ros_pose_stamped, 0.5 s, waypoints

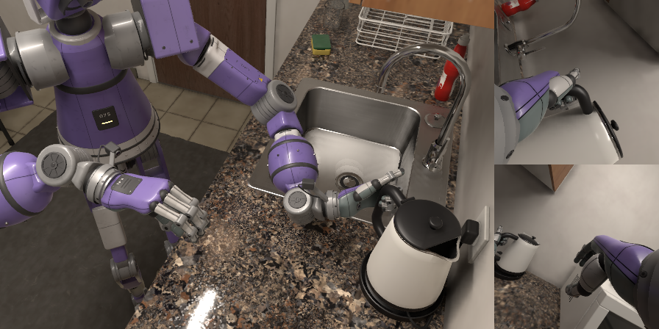R 512 75 1223, 50 46 -73, 53 50 68, 52, tips 15 13 124, 21 80 126, 4 80 126, -12 80 122. L 560 504 1103, 90 32 28, 35 -94 -3, 0, tips 56 -100 78, 22 -44 76, 5 -44 69, -12 -49 72. Camera 918 8 1805, -63 26 -73, 40 92 -1
right_pose: {position: {x: 0.5122, y: 0.0746, z: 1.2230}, orientation: {x: 0.369, y: 0.854, z: 0.335, w: 0.148}}
right_gripper: {position: 0.0519}
right_thumb: {thumb_x: 0.0148, thumb_y: 0.0133, thumb_z: 0.1241}
right_index: {index_x: 0.0208, index_y: 0.0802, index_z: 0.1256}
right_middle: {middle_x: 0.0043, middle_y: 0.0802, middle_z: 0.1255}
right_ring: {ring_x: -0.0122, ring_y: 0.0805, ring_z: 0.1218}
left_pose: {position: {x: 0.5602, y: 0.5039, z: 1.1031}, orientation: {x: -0.590, y: -0.095, z: -0.788, w: 0.149}}
left_gripper: {position: 0.0000}
left_thumb: {thumb_x: 0.0556, thumb_y: -0.0999, thumb_z: 0.0784}
left_index: {index_x: 0.0216, index_y: -0.0442, index_z: 0.0759}
left_middle: {middle_x: 0.0048, middle_y: -0.0438, middle_z: 0.0690}
left_ring: {ring_x: -0.0122, ring_y: -0.0494, ring_z: 0.0716}

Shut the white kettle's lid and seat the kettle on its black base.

right_pose: {position: {x: 0.5115, y: 0.0743, z: 1.2232}, orientation: {x: 0.369, y: 0.854, z: 0.335, w: 0.148}}
right_gripper: {position: 0.0518}
right_thumb: {thumb_x: 0.0150, thumb_y: 0.0132, thumb_z: 0.1241}
right_index: {index_x: 0.0208, index_y: 0.0798, index_z: 0.1257}
right_middle: {middle_x: 0.0043, middle_y: 0.0801, middle_z: 0.1255}
right_ring: {ring_x: -0.0122, ring_y: 0.0807, ring_z: 0.1218}
left_pose: {position: {x: 0.5595, y: 0.5069, z: 1.0889}, orientation: {x: -0.588, y: -0.107, z: -0.786, w: 0.158}}
left_thumb: {thumb_x: 0.0567, thumb_y: -0.0988, thumb_z: 0.0784}
left_index: {index_x: 0.0226, index_y: -0.0449, index_z: 0.0722}
left_middle: {middle_x: 0.0048, middle_y: -0.0446, middle_z: 0.0668}
left_ring: {ring_x: -0.0122, ring_y: -0.0499, ring_z: 0.0711}
